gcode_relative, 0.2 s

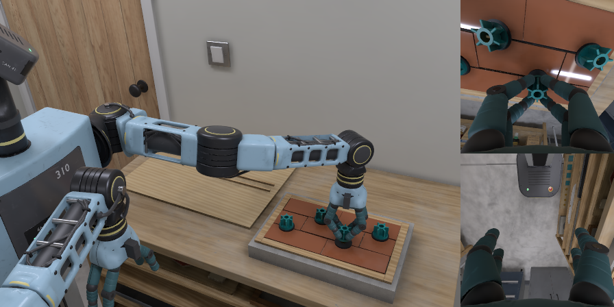R 284 -20 211, 0 0 -100, 0 100 0, 112, tips 19 -66 131, 19 66 131, -19 66 131, -19 -66 131. L 572 423 93, 0 -9 -100, 98 18 -2, 7, tips 19 12 130, 19 -11 130, -19 -11 130, -19 12 131. Base. Camera 770 -417 832, -44 73 -52, 88 47 -7

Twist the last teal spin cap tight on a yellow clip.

T2 G91 G1 X0.0 Y0.3 Z2.9 A3.3 B-0.2 C-0.1 S10.1
T2 M100 (thumb) 0.0 1.2 0.0
T2 M100 (index) 0.0 -2.8 -0.1
T2 M100 (middle) 0.0 -1.9 0.0
T2 M100 (ring) 0.0 1.9 0.0
